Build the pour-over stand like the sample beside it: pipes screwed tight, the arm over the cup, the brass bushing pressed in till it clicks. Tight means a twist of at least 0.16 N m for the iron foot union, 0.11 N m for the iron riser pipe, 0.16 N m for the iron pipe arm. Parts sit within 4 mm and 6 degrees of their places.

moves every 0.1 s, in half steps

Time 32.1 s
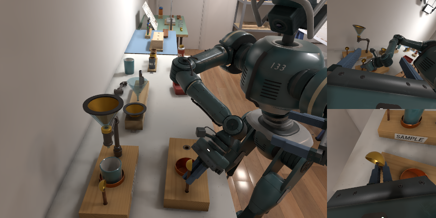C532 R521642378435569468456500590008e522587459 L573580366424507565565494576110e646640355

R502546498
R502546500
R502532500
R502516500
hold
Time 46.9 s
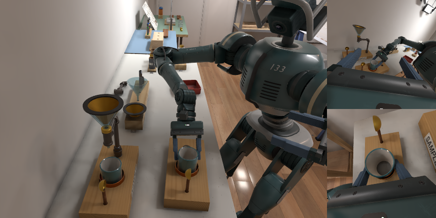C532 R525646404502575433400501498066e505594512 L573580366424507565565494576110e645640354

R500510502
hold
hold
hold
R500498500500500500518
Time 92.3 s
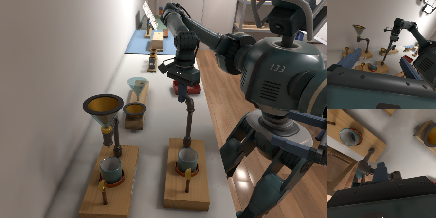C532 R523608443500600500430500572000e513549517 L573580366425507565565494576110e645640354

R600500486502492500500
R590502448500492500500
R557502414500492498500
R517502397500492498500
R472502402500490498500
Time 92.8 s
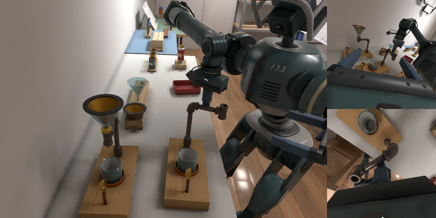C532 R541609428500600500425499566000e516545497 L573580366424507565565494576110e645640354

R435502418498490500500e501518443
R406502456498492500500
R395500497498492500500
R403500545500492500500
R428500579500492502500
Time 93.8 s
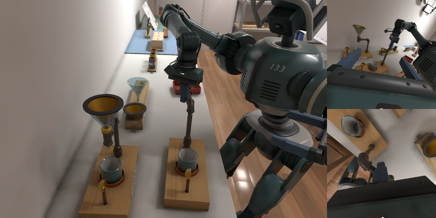C532 R525609444500600499415500553000e513550517 L573580366425507565565494576110e645640354

R600500470502492500500
R577502430502492498500
R542502406500492498500
R497502398500492498500
R455502405498492500500
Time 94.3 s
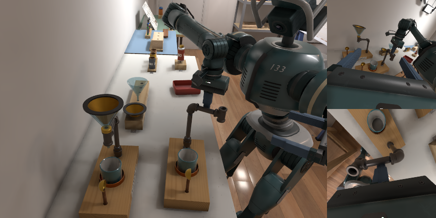C532 R540609426500600501411499547000e515547495 L573580366424507565565494576110e645640354

R420502434498492500500
R399502471498490500500e490522496
R397500519498490500500e484516538
R413500558498492500500
R449500589500492502500
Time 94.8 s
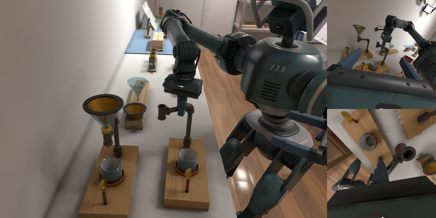C532 R517610423501600500408501539000e512553498 L573580366424507565565494576110e645640354

R489502604500492502500
R534500597500492500500
R571500575502492500500
R593500536502492500500e512478516
R602500495500492500500
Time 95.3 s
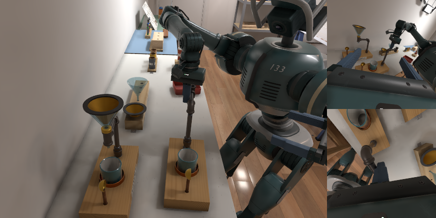C532 R525610444499600500405500533000e512551517 L573580366425507565565494576110e645640354

R591500452500492498500
R564502419502492498500
R523502398502492498500
R489502399500492500500
R482500438
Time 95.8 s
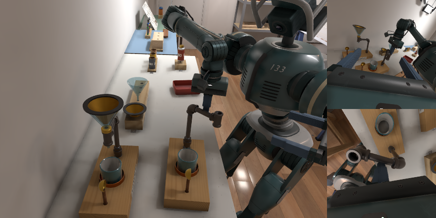C532 R540610423500600501403499525000e515549493 L573580366424507565565494576110e645640354

R491500480498498500500
hold
hold
R457502481500498500500
R414502467500494500500
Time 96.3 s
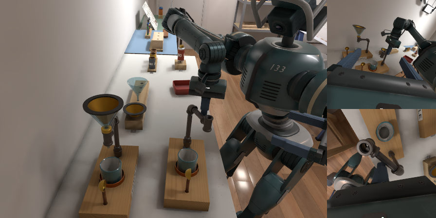C532 R538610420500600500403500523000e514550491 L573580366424507565565494576110e645640354

R393502494500492500500e487518516
R403500534500490500500
R427500575498492500500
R463502597500492500500
R510500601500492502500
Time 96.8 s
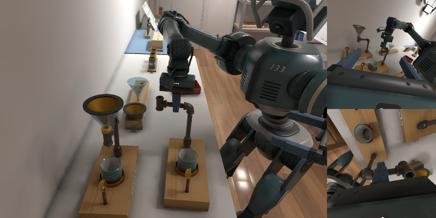C532 R515611428501600500401501516000e510555506 L573580366424507565565494576110e645640354

R550498589500492502500
R585500559500492500500e511484544
R602500521502492498500
R599502476502492498500
R582502437502492500500
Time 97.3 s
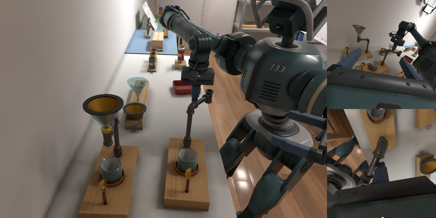C532 R535611442500600500400500508000e512551513 L573580366425507565565494576110e645640354

R548502409500490500500
R507500396500492498500
R461500406498492498500
R425502427498492500500e501518456
R402502467498492500500e493518495
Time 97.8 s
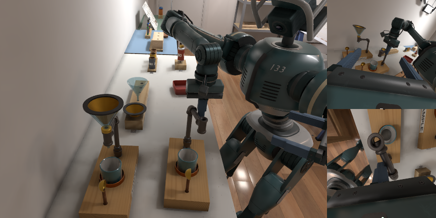C532 R533611418500600500400500500000e514552490 L573580366424507565565494576110e645640354

R397502509500492500500
R412500554500492502500
R439500585500490502500
R485500603500490500500
R526500602500492500500
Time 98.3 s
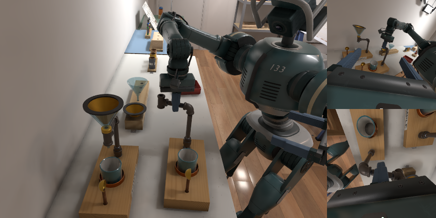C532 R515611433500600500400500491000e510556508 L573580366424507565565494576110e645640354

R566500578500492500500
R594500546500492500500e510482528
R603500501502492500500e510470475
R594500461502492500500
R568502422500492498500
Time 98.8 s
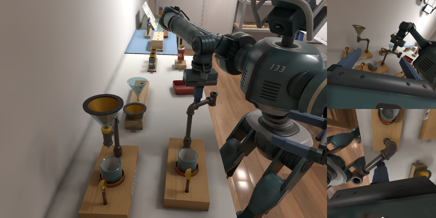C532 R537611440499600500401499484000e512551510 L573580366425507565565494576110e645640354

R533502400500492498500
R487502398500492498500
R446502412500492500500
R412502447498492500500
R397502485498492500500
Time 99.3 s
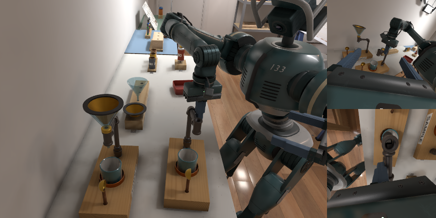C532 R531612418500600501403500476000e513554490 L573580366424507565565494576110e645640354

R400500530498492500500e484512548
R420500566500492502500
R460500593500492502500
R501500604500492500500
R545500593500492500500
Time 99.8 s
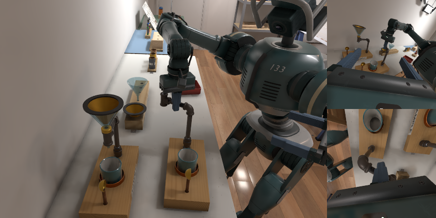C532 R515612433500600500405500470000e509557510 L573580366424507565565494576110e645640354

R580500568500492500500
R599500525500490500500e508482503
R602500485502492500500e508472455
R585502441502492498500e509476412
R555502412500492498500e512486394
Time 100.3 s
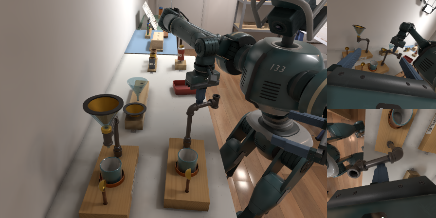C532 R539612438499600500408500461000e511553507 L573580366424507565565494576110e645640354

R511502398500492498500
R470500402500492500500
R429502425498492500500
R405502460498490500500
R398502505500490500500
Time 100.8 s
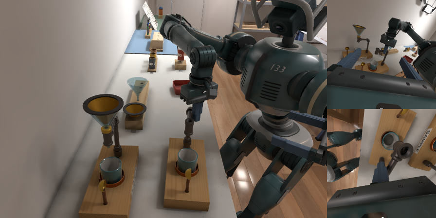C532 R531612418500600500411500455000e512556490 L573580366424507565565494576110e645640354

R405500545500492500500
R436500581498492500500
R468500596498492502500e489500600
R489500565
R498500524
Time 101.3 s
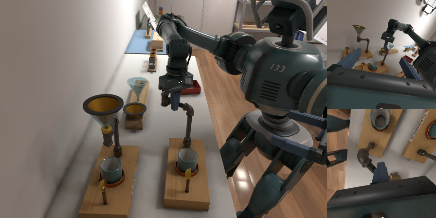C532 R514613435500600499414499448000e509558510 L573580366425507565565494576110e645640354

hold
hold
R533500536502496500500
R566500566502492500500
R593500550500492500500
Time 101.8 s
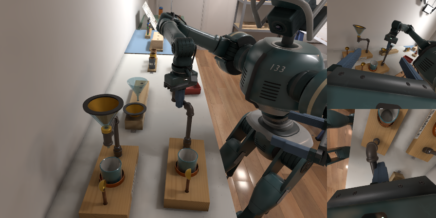C532 R521613442500600500416500446000e509558515 L573580366424507565565494576110e645640354

R602500511500492500500
R595500465500492498500e506478438
R577500430500492498500e510478406
R536500405500492498500e514488395
R495502396500492498500
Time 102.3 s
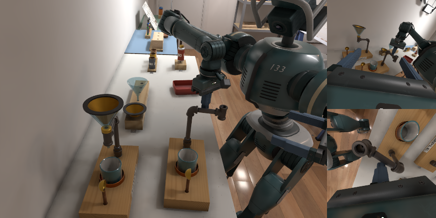C532 R541613433500600500420500440000e511553499 L573580366424507565565494576110e645640354

R450504411500492500500
R417502436498492500500
R398502479498492500500
R397502521498492500500
R418500563500490502500
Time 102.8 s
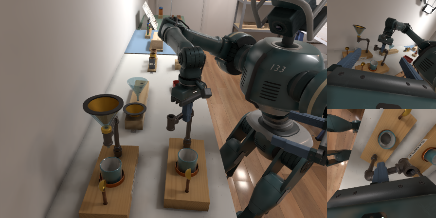C532 R521613419501600500425501434000e510559493 L573580366424507565565494576110e645640354

R450500591500490502500
R495500603500492502500e493500602
R536500597500492500500e503492592
R575500571500492500500
R598500535502492500500
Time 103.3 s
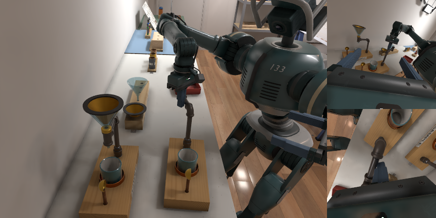C532 R520614442500600499430499428000e509559517 L573580366425507565565494576110e645640354

R601500490502492498500
R591502450502492498500
R559502415500492498500
R521502398500492500500e513494397
R474500400500492500500e514502419
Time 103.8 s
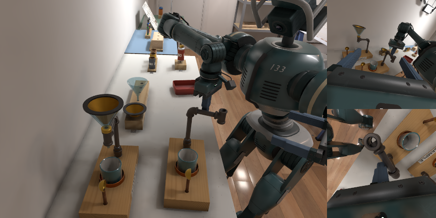C532 R541614431500600500436500423000e511555496 L573580366424507565565494576110e645640354

R437500418498492500500e507514446
R408502454498492500500e496518487
R395502495498492500500
R404500541498492500500
R428500577500492500500
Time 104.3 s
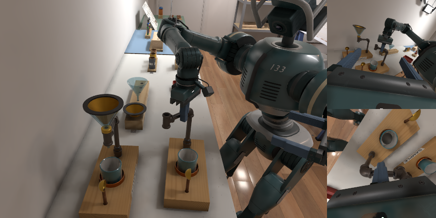C532 R519614421500600500443500418000e510560495 L573580366424507565565494576110e645640354

R469500598500492502500
R511500603500490502500
R555500586500490500500
R585500559502492498500e505490541
R601500515502492500500e506478487
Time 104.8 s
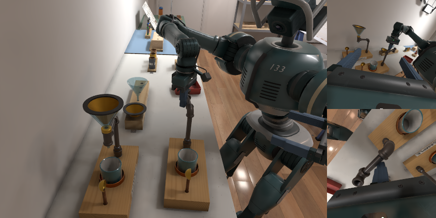C532 R525614444500600500450500414000e508560517 L573580366425507565565494576110e645640354

R601500476502492500500e505476444
R577502450502492498500e505482422
R549502439500492498500e507490422
R523500447498492498500
R506496463500492500500
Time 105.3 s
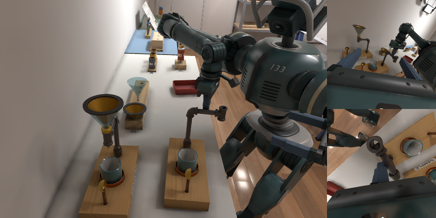C532 R542615433500600500456500410000e510556500 L573580366424507565565494576110e645640354

R500476478
R498458488500498500540
R491458478498500500540
R487470469498500500540
R490486476500500500533
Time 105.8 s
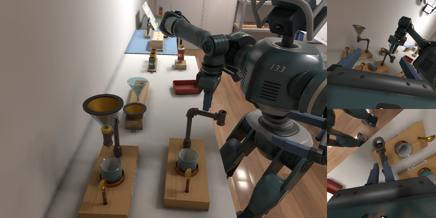C532 R541607427500600500458500409015e512553495 L573580366424507565565494576110e645640354

hold
hold
hold
hold
hold
hold
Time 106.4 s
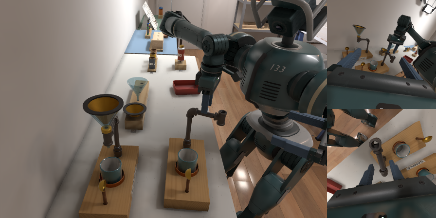C532 R540606425500600500459500409044e512553494 L573580366424507565565494576110e645640354

R502518502498500502500
R502538502498498502500
R502540502498498502500
R502530502500500502460
R502518500500500500460
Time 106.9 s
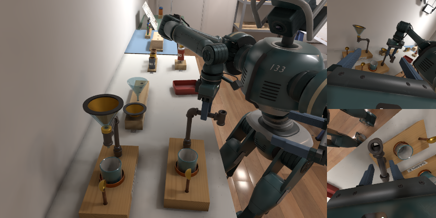C532 R541613425498600499459498409043e511556494 L573580366424507565565494576110e645640354

R500508500500500500460
R498502500500500500466
hold
hold
hold
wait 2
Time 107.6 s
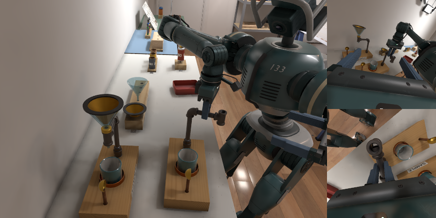C532 R541614425498600499459498409016e511557494 L573580366424507565565494576110e645640354

R500504498500506500500
R499506496500514500500
R495506491500524500500
R492506488500532500500e505490493
R490508486500538500500
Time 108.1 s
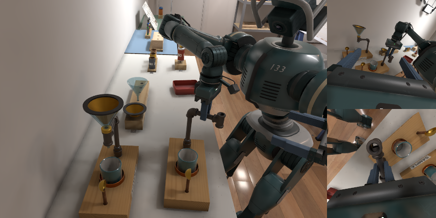C532 R539614423498600499443498418016e512556493 L573580366424507565565494576110e645640354

R488508486500540500500
R488508488500540500500
R488508490500540500500
R486508489500540500500
R485508491500540500500
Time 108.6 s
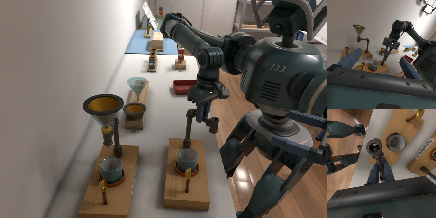C532 R536614419498600499418498443016e513554490 L573580366424507565565494576110e645640354

R483508493500540500500
R483508493500540500500
R483508495502540500500
R483508495502542500500
R482508497502542500500
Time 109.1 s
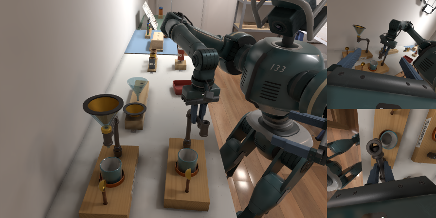C532 R532614417498600500404498472016e513553489 L573580366424507565565494576110e645640354

R482508499502540500500e504492501
R482508501502540500500e504490503
R481508503502540500500
R483508503502534500500
R487508504502526500500
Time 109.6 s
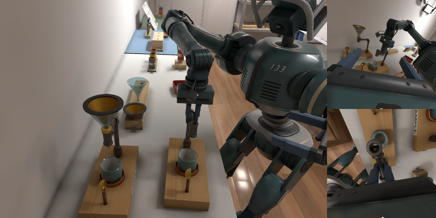C532 R527614417498600500400498506016e514551490 L573580366424507565565494576110e645640354

R493508503502514500500
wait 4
R499504504
R499502504502502500524
hold
hold
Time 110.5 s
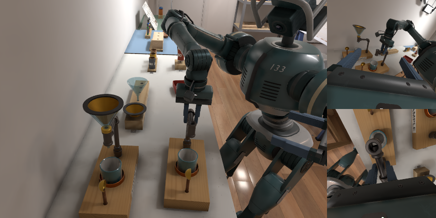C532 R527614417498600501401498510023e514551490 L573580366424507565565494576110e645640354

R500500500500502500500
hold
hold
hold
hold
R498472500
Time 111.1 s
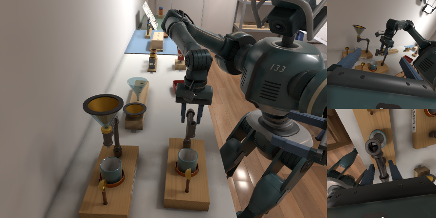C532 R527614417498600501401498511040e514551490 L573580366424507565565494576110e645640354

R498446502
R493440517499506504500
R484450536497516508500
R472464560494524509500
R462474579492530513500
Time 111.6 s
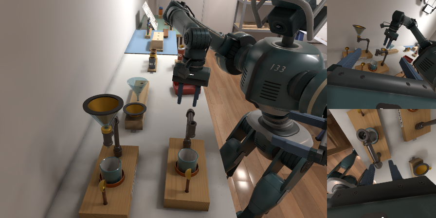C532 R522601427492600498403493524040e516545499 L573580366424507565565494576110e645640354

R459480586489534514500e505484604
R461482587488534514500e511490605
R461484587488534512500e515498604
R459484586488534512500
R459482586486532512500
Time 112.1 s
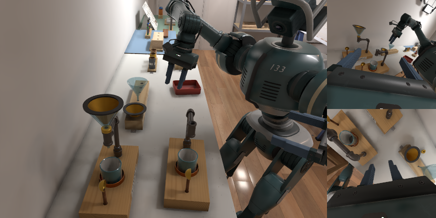C532 R512596451478597491417487555040e518544528 L573580366425507565565494576110e645640354

R459482586486532512500
R461482587486532512500
R459482586484532512500
R459482586482532511500e538546589
R459482586482532511500e543550584
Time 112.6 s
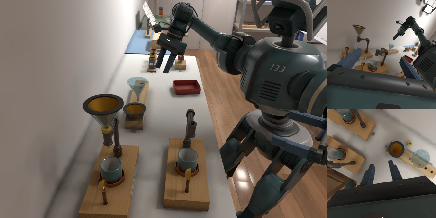C532 R501591475465592484439490578040e527554554 L573580366425507565565494576110e645640354

R462482585482532509500e542556576
R462482583480530509500
R468486570483524507500
R478490549489518504500
R487494526495510503500
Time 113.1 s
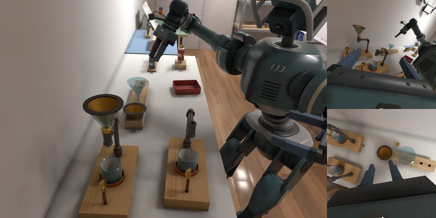C532 R493587493455587479458500591040e536569570 L573580366424507565565494576110e645640354

hold
R500498500500500500500
hold
hold
hold
R500492500e502488500 L500490500e502490500
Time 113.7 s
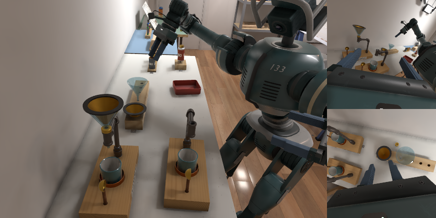C532 R493587493455587479458500591040e537570571 L573580366424507565565494576110e645640354

R500474500e502472500 L500474500e502472500
R500458500e500460500 L500458500e500458498
R500452500e498454498 L500450500e499452496
R500452500e498454498 L500450500e499452496
R500454500e500456500 L500454500e500456498
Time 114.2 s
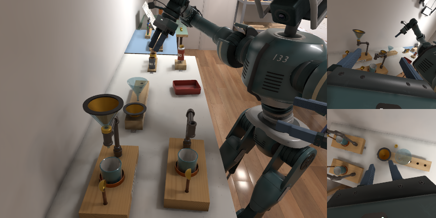C532 R493576493455587479458500591040e537559570 L573569366424507565565494576110e645630353

R500468500e502462502 L500468500e501466506
R500484500e502478502 L500486500e503482509
hold
L500500500
hold
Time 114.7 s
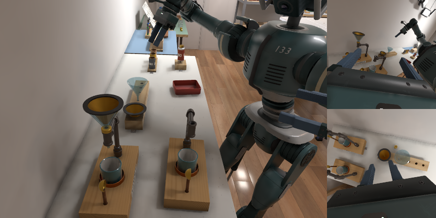C532 R493572493455587479458500591040e537554571 L573565366424507565565494576110e646625354

hold
B499500499
B499498492
B498494477
B496490460
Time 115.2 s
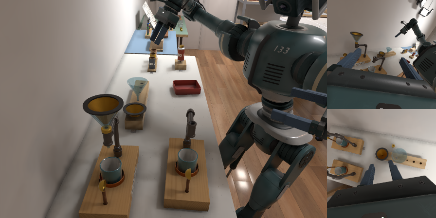C532 R494572500454587482463500593040e540554574 L569565369427507568568494573110e642625354

B495487447
B494484437
B493483433
B493483433
B494485440
